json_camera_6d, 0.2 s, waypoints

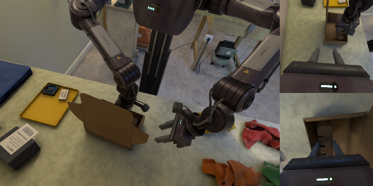R -72 120 789, -12 66 74, -36 67 -65, 43. L 73 142 586, -63 35 69, 35 -67 66, 45. Base. Camera 741, 12 -66 -74
{"right": {"position": [-0.072, 0.120, 0.789], "rotation": [0.924, 0.348, -0.159, -0.364, 0.668, -0.649], "gripper": 0.043}, "left": {"position": [0.073, 0.142, 0.586], "rotation": [-0.691, -0.657, -0.301, 0.349, -0.668, 0.658], "gripper": 0.045}, "base": [0.000, 0.000, 0.000]}

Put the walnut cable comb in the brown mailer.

{"right": {"position": [-0.078, 0.147, 0.820], "rotation": [0.922, 0.351, -0.164, -0.368, 0.659, -0.655], "gripper": 0.033}, "left": {"position": [0.072, 0.141, 0.586], "rotation": [-0.693, -0.656, -0.299, 0.349, -0.668, 0.657], "gripper": 0.045}, "base": [0.000, 0.000, 0.000]}
